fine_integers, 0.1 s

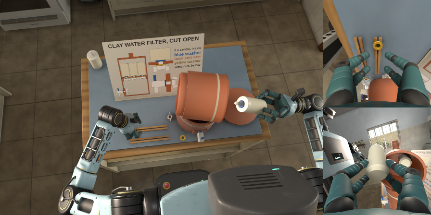R 351 -219 1137, -2 97 24, 97 8 -25, 34, tips 19 -25 130, 19 26 131, -19 24 131, -19 -24 131. L 388 239 890, 0 -31 -95, 100 0 0, 32, tips 19 24 131, 19 -24 131, -19 -24 131, -19 24 131. Base. Camera 116 150 1941, 32 -3 -95, -11 -99 0
35096,-21912,113744,-11128,-8719,-10856,3417,1886,-2479,13001,1857,2558,13062,-1857,2427,13088,-1857,-2363,13051,38833,23917,89012,20491,20488,-3292,3163,1858,2400,13091,1857,-2383,13117,-1857,-2373,13125,-1857,2436,13094,0,0,0

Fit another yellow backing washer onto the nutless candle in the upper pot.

34930,-22604,112375,-12504,-5903,-6949,1943,1801,-200,12206,1957,-1025,11364,-1757,-1178,11385,-1757,1095,11362,38842,23912,89013,20483,20488,-3276,3190,1858,2383,13083,1857,-2369,13110,-1857,-2399,13132,-1857,2480,13086,0,5,3
